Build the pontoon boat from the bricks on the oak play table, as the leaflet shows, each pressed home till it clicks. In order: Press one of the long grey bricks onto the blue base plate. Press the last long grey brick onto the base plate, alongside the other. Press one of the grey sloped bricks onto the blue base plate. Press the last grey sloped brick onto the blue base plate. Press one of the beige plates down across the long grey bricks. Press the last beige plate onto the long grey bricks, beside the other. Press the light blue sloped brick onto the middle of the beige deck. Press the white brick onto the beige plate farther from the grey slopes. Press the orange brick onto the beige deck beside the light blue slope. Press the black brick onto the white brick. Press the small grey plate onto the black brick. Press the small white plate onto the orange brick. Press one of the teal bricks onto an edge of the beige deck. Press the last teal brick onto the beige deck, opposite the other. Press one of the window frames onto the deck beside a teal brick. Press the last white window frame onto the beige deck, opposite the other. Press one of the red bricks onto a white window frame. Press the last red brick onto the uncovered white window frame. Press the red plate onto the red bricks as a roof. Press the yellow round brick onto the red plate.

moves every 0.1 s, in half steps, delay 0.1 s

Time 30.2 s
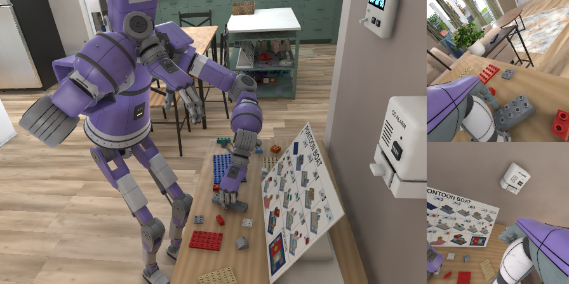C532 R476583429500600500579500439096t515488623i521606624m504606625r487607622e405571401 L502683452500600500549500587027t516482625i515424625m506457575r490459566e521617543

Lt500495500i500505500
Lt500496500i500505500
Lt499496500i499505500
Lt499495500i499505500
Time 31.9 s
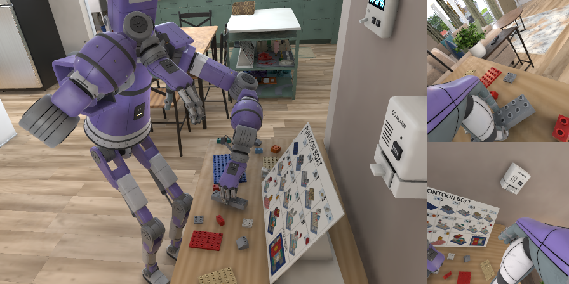C532 R476583429500600500579500439096t515488623i521606624m504606625r487607622e405571401 L500677452502600499550500587014t515474625i515433625m506456565r490458557e523615544

L445460501488510481500
L441468502486512479500m500499499r500499499
L439472504486514479500
L439474507485516478500
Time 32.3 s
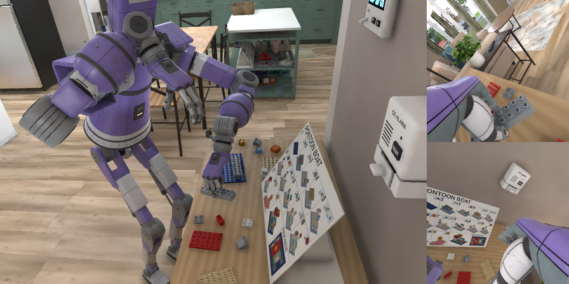C532 R476583429500600500579500439096t515488623i521606624m504606625r487607622e405571401 L489669452517598488557500582015t515474625i515433625m506456563r490457556e523614545

L447476513485522481500
L458480524488530483500
L480486533493534490500e515474522
L500494535497532497500e518464528
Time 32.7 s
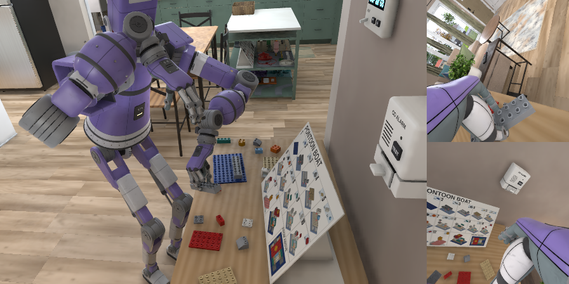C532 R475583429500600500579500439096t515488623i521606624m504606625r487607622e405571401 L480665456524594475572500569015t515474625i515433625m506455563r490457556e524613547

L511498535500530500500e518462528
L515502531501528501500
L518504528503524503500
L519502526504522504500
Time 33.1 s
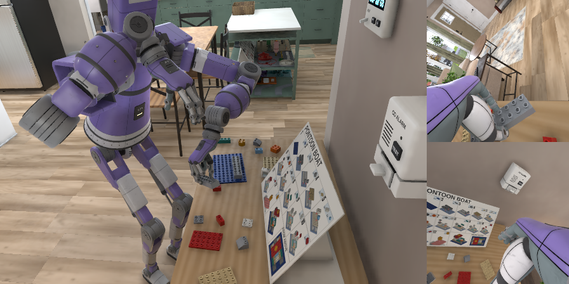C532 R476583429500600500579500439096t515488623i521606624m504606625r487607622e405571401 L483665463518594471586500552015t515474625i515433625m506455563r490457556e527606553

L519504526506520503500
L521504525506520503500
L521504527507520504500
L521506530509520502500
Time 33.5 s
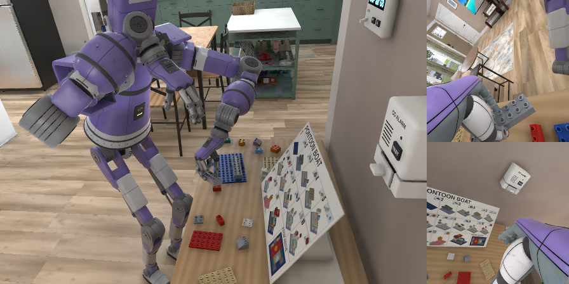C532 R476583429500600500579500439096t515488623i521606624m504606625r487607622e405571401 L487666468512595473592500540015t515474625i515433625m506455563r490457556e528603556

L523506537509524502500
L524508544510526504500
L525512558514528505500
L524516571519530504500e501488520
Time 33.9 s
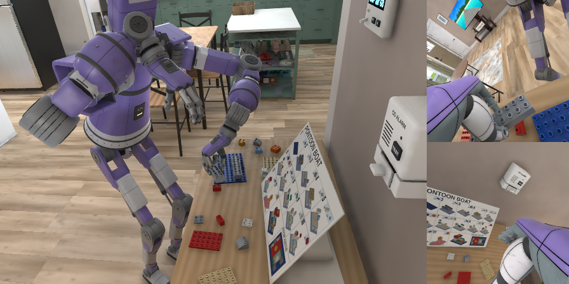C532 R476583429500600500579500439096t515488623i521606624m504606625r487607622e405571401 L492668480504598479598500520015t515474625i515433625m506455563r490457556e528602561

L519518586524526503500e501486523
L512524593527522503500e500490527
L506530585526516502500
L504534566521510501500
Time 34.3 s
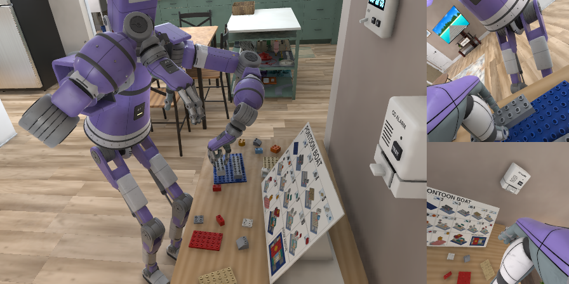C532 R476583429500600500579500439096t515488623i521606624m504606625r487607622e405571401 L495672497501600494600500506015t515474625i515433625m506455563r490457556e528600566

L502536540514506499500
L501534514
L499520501
hold
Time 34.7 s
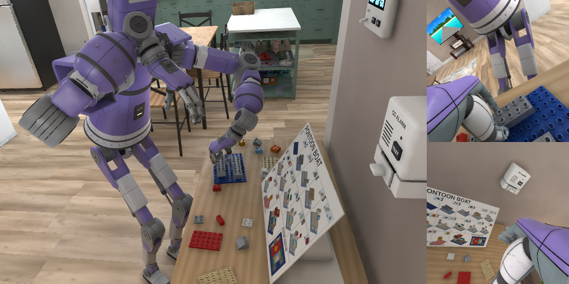C532 R476583429500600500579500439096t515488623i521606624m504606625r487607622e405571401 L495679502501600500600499503015t515474625i515433625m506455563r490457556e527603566

hold
L500506497499500499500
L500510497
L500510497
L500506500
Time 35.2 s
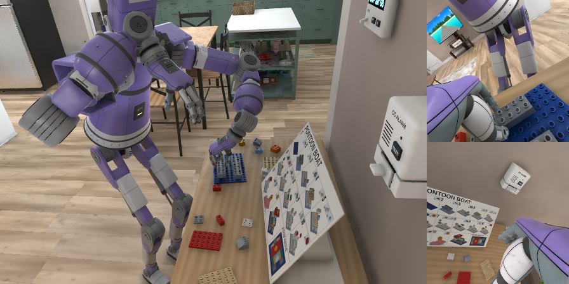C532 R476583429500600500579500439096t515488623i521606624m504606625r487607622e405571401 L495680502501600500600499503015t515474625i515433625m506455563r490457556e527603566

L500506500
L500506500
L500508500
L500510500
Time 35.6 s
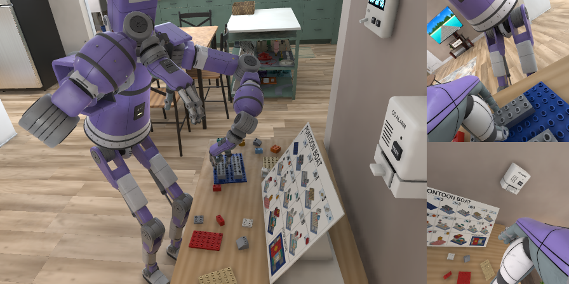C532 R476583429500600500579500439096t515488623i521606624m504606625r487607622e405571401 L495681502501600500600499503015t515474625i515433625m506455563r490457556e527604565

L500512500
L500514500
L500514500
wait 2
L501508501
L501502501t501486497i502513497
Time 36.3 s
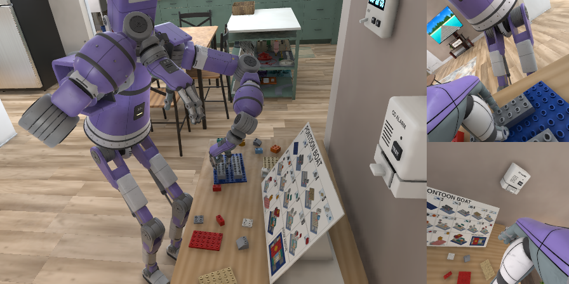C532 R475583430500600500579500439096t515488623i521606624m504606625r487607622e405571401 L495682502501600500600499503015t515474625i515434625m506455563r490457556e527604565

L500502500t501495499i501505499
Lt500501500i500500499
Lt500501500i500499500
Lt500501500i500498500
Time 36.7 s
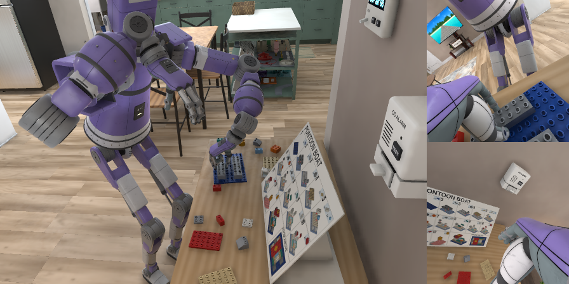C532 R476583429500600500579500439096t515488623i521606624m504606625r487607622e405571401 L495681502501600500600499503018t515476625i515432625m506455563r490457556e527604565

Lt500502500i500498500
Lt500505500i500495500m500500502r500501502
Lt500506500i500494500m500501506r500501505
Lt500504500m500502507r500503506
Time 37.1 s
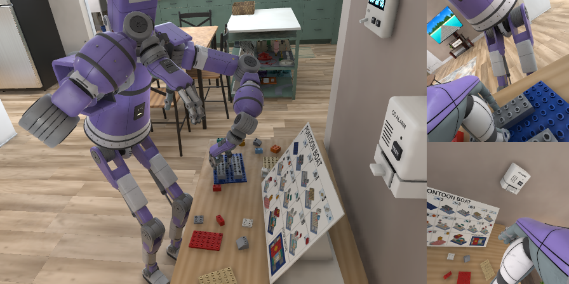C532 R476583429500600500579500439096t515488623i521606624m504606625r487607622e405571401 L495682502501600500600499503024t515481625i515427625m506456566r490458558e527604565

Lt500501500m500501507r500502506
L500498500m500500505r500501505
L500490500
L500478500r500500502
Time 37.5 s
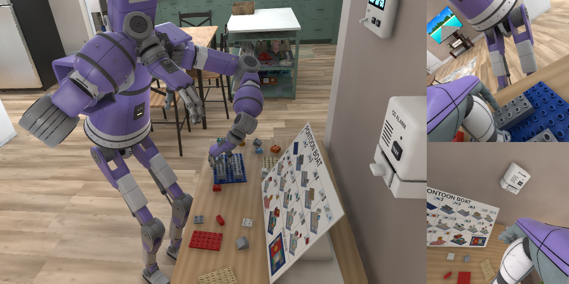C532 R476583429500600500579500439096t515488623i521606624m504606625r487607622e405571401 L495681502501600500600499503026t515482625i515425625m506457573r490460565e527604566

L500466500e506480505
L500460500e506476505
L500474500m500500501
hold
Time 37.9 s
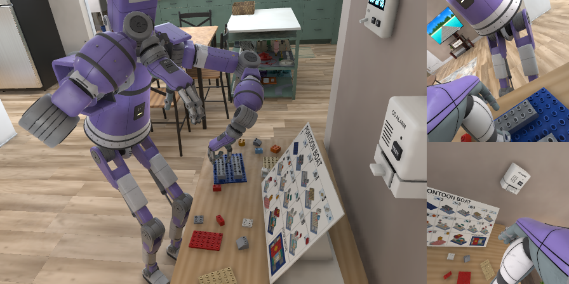C532 R476583429500600500579500439096t515488623i521606624m504606625r487607622e405571401 L495674502502600500600498503026t515482625i515425625m506457574r490460566e528600567

L500500500
hold
Li500499500
Lt515493500i500489500m499500506r500500502
Lt540474493i502468496m498489531r500501516
Lt550453478i508446482m497446550r497475547
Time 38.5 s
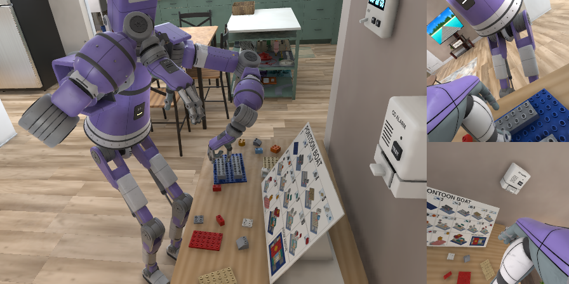C532 R476583429500600500579500439096t515488623i521606624m504606625r487607622e405571401 L495674502501600500600499503026t525478625i515417625m506457580r490460568e528600567

Lt535439462i508451477m498403527r493424546
Lt500438456i509469478m500406491r493403515
Lt485460470i505487488r496424481
Lt488486491i503497497m501489492r500475486
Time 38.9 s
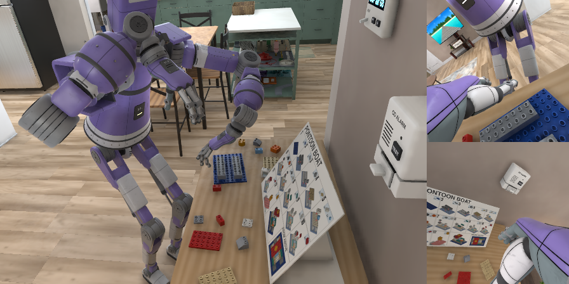C532 R476583429500600500579500439096t515488623i521606624m504606625r487607622e405571401 L495674502501600500600499503030t563401576i526360600m504352607r483366608e528600567

Lt498502503i497511511m500508507r500495496
Lt498514510i491540526m499548521r501520512
Lt489527512i491571526m500589500r504570511
Lt477538507i496577511m502586465r506593476
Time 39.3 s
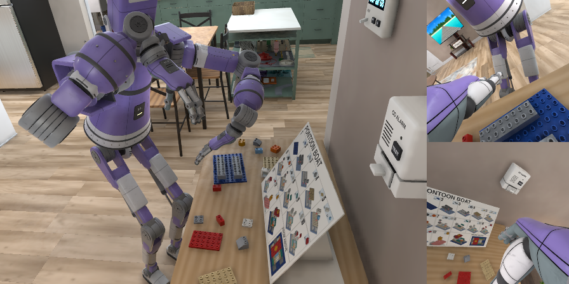C532 R476583429500600500579500439096t515488623i521606624m504606625r487607622e405571401 L495674502501600500600499503000t554412587i517400626m503406625r485392618e528600567

Lt468543494i499548500m503550453r506568451
Lt476531493i501519497r503525459
Lt488515496i500504499
Lt496503498i500503499m500501494r500501494
